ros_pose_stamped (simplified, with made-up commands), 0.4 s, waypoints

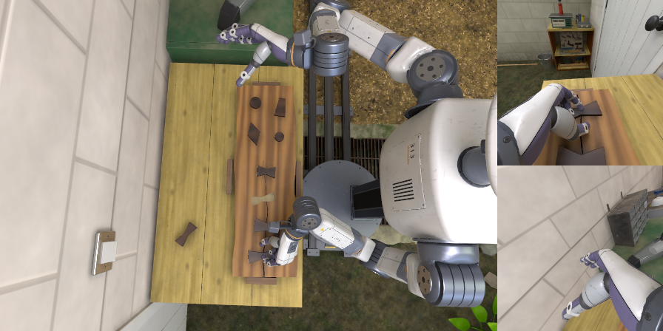R 534 -251 1280, 82 36 -45, 40 -92 1, 96, tips 15 -12 123, 21 106 124, 4 106 125, -13 107 122, -28 104 102. L 434 202 920, 58 5 -81, 18 -98 6, 13, tips 15 -26 125, 19 -64 124, 7 -43 74, -10 -41 66, -22 -39 59. Base. Camera 490 115 1974, 0 -17 -98, -100 -2 1
right_pose: {position: {x: 0.5341, y: -0.2512, z: 1.2805}, orientation: {x: -0.833, y: -0.175, z: -0.515, w: 0.105}}
right_gripper: {position: 0.0960}
right_thumb: {thumb_x: 0.0150, thumb_y: -0.0120, thumb_z: 0.1231}
right_index: {index_x: 0.0211, index_y: 0.1057, index_z: 0.1242}
right_middle: {middle_x: 0.0040, middle_y: 0.1063, middle_z: 0.1253}
right_ring: {ring_x: -0.0125, ring_y: 0.1067, ring_z: 0.1216}
right_little: {little_x: -0.0281, little_y: 0.1044, little_z: 0.1022}
left_pose: {position: {x: 0.4337, y: 0.2020, z: 0.9198}, orientation: {x: 0.947, y: 0.096, z: 0.305, w: 0.003}}
left_gripper: {position: 0.0129}
left_thumb: {thumb_x: 0.0148, thumb_y: -0.0255, thumb_z: 0.1247}
left_index: {index_x: 0.0185, index_y: -0.0636, index_z: 0.1238}
left_middle: {middle_x: 0.0065, middle_y: -0.0432, middle_z: 0.0743}
left_ring: {ring_x: -0.0097, ring_y: -0.0407, ring_z: 0.0659}
left_little: {little_x: -0.0216, little_y: -0.0390, little_z: 0.0591}
base: {forward: 0.0000, left: 0.0000, turn_left: 0.000}

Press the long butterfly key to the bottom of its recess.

right_pose: {position: {x: 0.5374, y: -0.2507, z: 1.2795}, orientation: {x: -0.833, y: -0.175, z: -0.514, w: 0.105}}
left_pose: {position: {x: 0.4325, y: 0.1977, z: 0.9008}, orientation: {x: 0.953, y: 0.096, z: 0.287, w: 0.013}}
left_gripper: {position: 0.0169}
left_thumb: {thumb_x: 0.0155, thumb_y: -0.0252, thumb_z: 0.1247}
left_index: {index_x: 0.0126, index_y: -0.0723, index_z: 0.1267}
left_middle: {middle_x: 0.0065, middle_y: -0.0434, middle_z: 0.0735}
left_ring: {ring_x: -0.0098, ring_y: -0.0408, ring_z: 0.0652}
left_little: {little_x: -0.0214, little_y: -0.0391, little_z: 0.0592}
base: {forward: 0.0000, left: -0.0003, turn_left: 0.000}
